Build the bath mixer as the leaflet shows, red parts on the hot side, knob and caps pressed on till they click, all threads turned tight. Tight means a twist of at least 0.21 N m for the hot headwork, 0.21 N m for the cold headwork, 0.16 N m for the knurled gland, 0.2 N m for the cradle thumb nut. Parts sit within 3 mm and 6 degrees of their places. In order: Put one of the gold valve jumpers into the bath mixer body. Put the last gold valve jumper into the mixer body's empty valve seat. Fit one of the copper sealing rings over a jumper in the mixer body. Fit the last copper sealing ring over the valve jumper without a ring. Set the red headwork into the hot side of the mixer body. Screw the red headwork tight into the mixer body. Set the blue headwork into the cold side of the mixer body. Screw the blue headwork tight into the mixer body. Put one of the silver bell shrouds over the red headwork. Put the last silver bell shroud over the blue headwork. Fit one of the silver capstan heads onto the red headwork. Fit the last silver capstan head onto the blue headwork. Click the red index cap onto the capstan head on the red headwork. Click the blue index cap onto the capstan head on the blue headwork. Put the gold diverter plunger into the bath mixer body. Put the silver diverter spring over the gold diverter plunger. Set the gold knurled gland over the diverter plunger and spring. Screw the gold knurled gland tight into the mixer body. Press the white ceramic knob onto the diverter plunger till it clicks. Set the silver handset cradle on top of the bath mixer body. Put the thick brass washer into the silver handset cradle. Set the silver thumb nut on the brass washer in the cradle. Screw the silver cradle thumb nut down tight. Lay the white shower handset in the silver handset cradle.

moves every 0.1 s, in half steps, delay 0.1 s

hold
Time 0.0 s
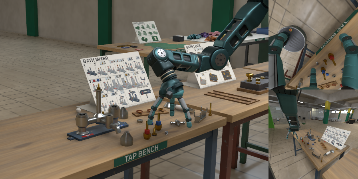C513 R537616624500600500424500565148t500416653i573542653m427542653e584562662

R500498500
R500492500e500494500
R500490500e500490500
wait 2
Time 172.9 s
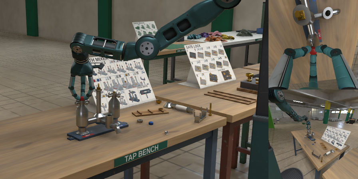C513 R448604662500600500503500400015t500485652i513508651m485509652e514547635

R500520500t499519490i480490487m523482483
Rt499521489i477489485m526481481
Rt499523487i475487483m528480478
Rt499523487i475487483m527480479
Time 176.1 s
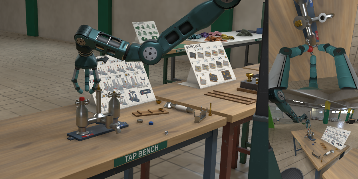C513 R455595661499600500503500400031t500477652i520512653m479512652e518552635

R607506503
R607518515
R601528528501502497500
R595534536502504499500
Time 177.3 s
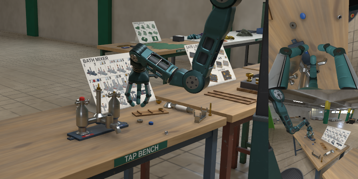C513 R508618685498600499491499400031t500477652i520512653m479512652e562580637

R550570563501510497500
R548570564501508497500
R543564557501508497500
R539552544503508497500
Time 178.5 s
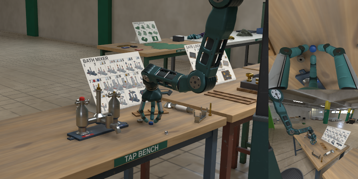C513 R523641703500600500482500402030t500476652i520511653m480512652e568581640

R500514500
R500506500
Ri501500500
hold
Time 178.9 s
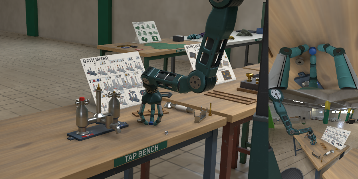C513 R523644702500600500482500402030t500476652i520511652m480512652e568580640

Rt500502500i498499500m502499500
Rt500504500i496498500m504498500
hold
Rt500504500i496498500m504498500
Rt500504500i496498500m504498500
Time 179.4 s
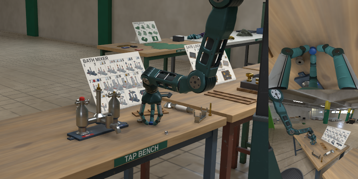C513 R523644702500600500482500402023t500480652i517510652m483510652e568581640

Rt500504500i496498500m504498500
Rt500499500i496498500m500500501
Rt500505498i494497497m506496497
Rt500514493i483490490m517490490
Rt500522488i475485482m527485481
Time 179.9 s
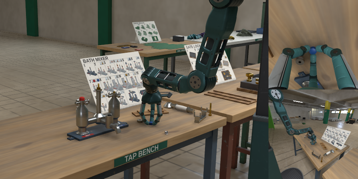C513 R523643703500600500482500402018t500482652i514508652m485509652e568581640

Rt500522487i474485480m528484480
Ri474485481
Rt500521488
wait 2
R497476499500502500500
R495448498500506500500
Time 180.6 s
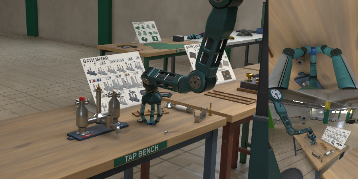C513 R523644703500600500482500402015t500484651i513507651m486508652e568581640

R483422495500510500500
R471408491499512498500
R457404487497512499500
R448406484497510499500
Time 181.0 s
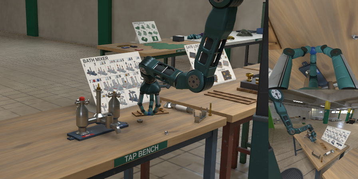C513 R520629701500600500476500403015t500484651i513507651m486508652e565580641

R436414482497510499500
R429420480499508496500
R421428481499508496500
R415436481499508498500
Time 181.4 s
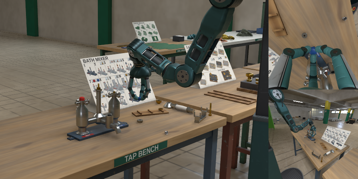C513 R508611698501600499469500405015t500484651i513507651m486508652e553575646

R407450482500508500500
R407464482501506502500
R419484488501506502500
R438500492501504504500
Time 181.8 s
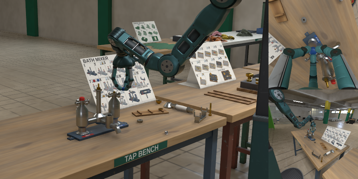C513 R489600694502600500464500407015t500484651i513507651m486508652e537566649

R467504497
R491502499
hold
hold
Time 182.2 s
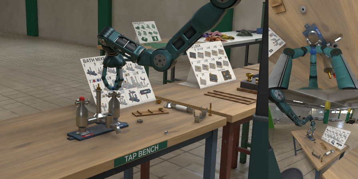C513 R481600693500600500462500407015t500484651i513507651m486508652e531561650

R500500500
hold
R498502501
R499504503
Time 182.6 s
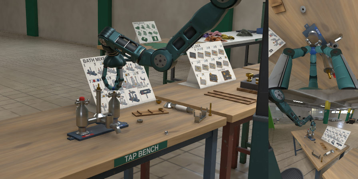C513 R481600693500600500462500407015t500484651i513507651m486508652e532561650

R501506502i475486482m527483480
R500508500
R500510500
R500508500
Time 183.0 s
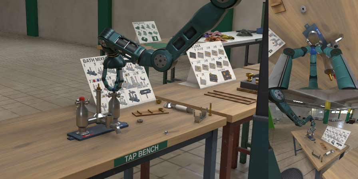C513 R481602693500600500462500407015t500484651i513507651m486508652e532561650

R500506500500502500500
hold
hold
hold
R500506500
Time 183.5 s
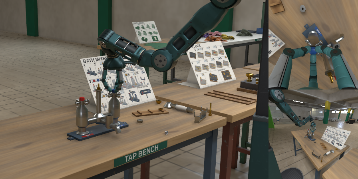C513 R481603693500600500462500408015t500484651i513507651m486508652e532562650

R500514500i474487482m527483480
R500520500i474487482m527483480
R499520498i474487482m527483480
R500520500t499520489i474487482m527483480
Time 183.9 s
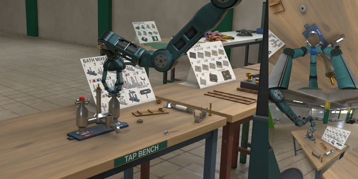C513 R481604693500600501462500408015t500484651i513508651m486508651e532562649

Ri474487482m527483480
Ri474487483m527483481
Ri474487483m527483481
R500516500i474487483m527483481
R500512500i474487483m527483481
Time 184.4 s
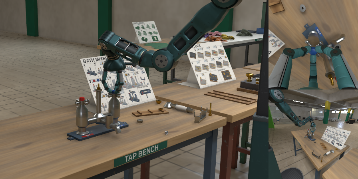C513 R481604693499600501462501408015t500484651i513508651m486508651e532562649

R500506500i474487483m527483481
R500498500i474487483m527483481
R500494500t499520489i474487482m527483480
R500494500t499520489i474487482m527483480
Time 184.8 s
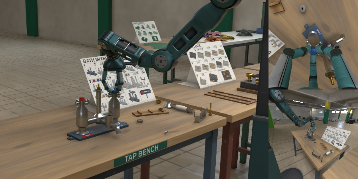C513 R481604693500600500462500408015t500484651i513507651m486508651e532562649

Rt499520489i474487482m527483480
Rt499520489i474487482m527483480
Rt499520489i474487482m527483480
Rt500516492i480490488m521487486
Rt500505497i493496496m508495496
Rt500499500i501500500m499500500
Rt500499500
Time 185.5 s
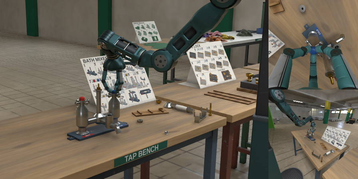C513 R481604693500600500462500408016t500484651i513508652m486508652e532562649

Rt500499500i501501500m499501500
Rt500498499i501501499m498501499
Rt500496499i503502499m497502499
Rt500497500
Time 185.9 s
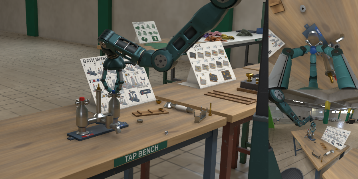C513 R481603693500600500462500408020t500481652i515509652m484509652e532562649

Ri504502501m497502501
Rt500498501
Ri502501501
hold
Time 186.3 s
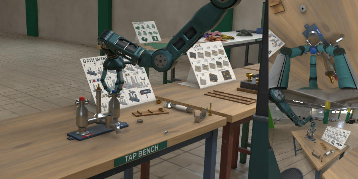C513 R481603693500600500462500408029t500477652i519511652m480511652e532562649

R500496500i501501500
R500478500
R505460502
R529464515498500501500
R555480529
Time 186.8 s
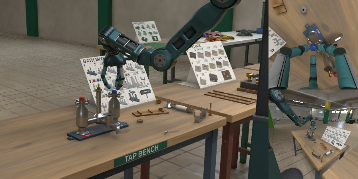C513 R481598693500600500462500408030t500477652i520512652m480511652e531561650

R580498542498500501500
R594510545
R599520546
R598524544
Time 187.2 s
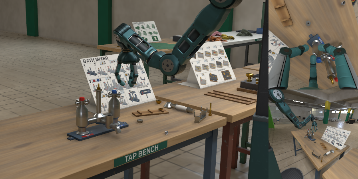C513 R498598702499600499462499408030t500477652i520512652m480511652e540567653

R597526542499500498500
R597528540
R599530540
R599530540
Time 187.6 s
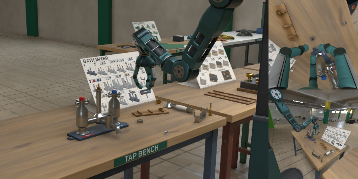C513 R519604711499600498462498408030t500477652i520512652m480511652e554573654

R599530540
R601528539
R600528537
R598526538
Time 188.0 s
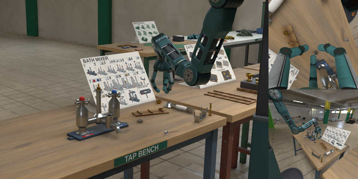C513 R540610719499600498462498408030t500477652i520512652m480511652e565577653

R600526537
R602526536
R601526534
R601524534
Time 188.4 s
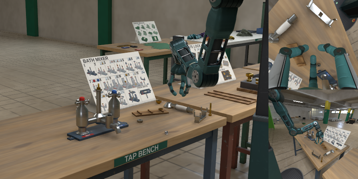C513 R561615727499600498462498408030t500477652i520512652m480511652e573578652

R600524533
R602524532
R602524532504500499500
R600524533
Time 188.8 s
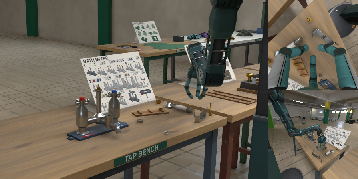C513 R583620734499600498462498408030t500477652i520512652m480511652e580578654

R586522527
R569516520
R540508511
hold
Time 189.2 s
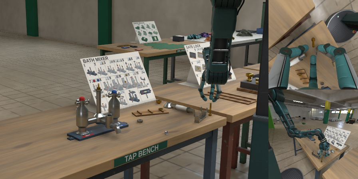C513 R599625739500600499462499408030t500477652i520512652m480511652e586577658

R500500500
hold
Rt500502500i498499500m502499500
R497506497i497498499m504498499
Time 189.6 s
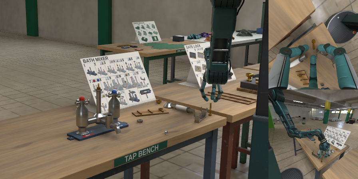C513 R600625739500600500462500407030t500477652i520512652m480511652e587577658

R496514495t500512495i484491492m517490492
R496520495t500502500i498499500m502499500
R497522497t500509497i489494495m511494495
R497522499t500495503i506503504m493504504
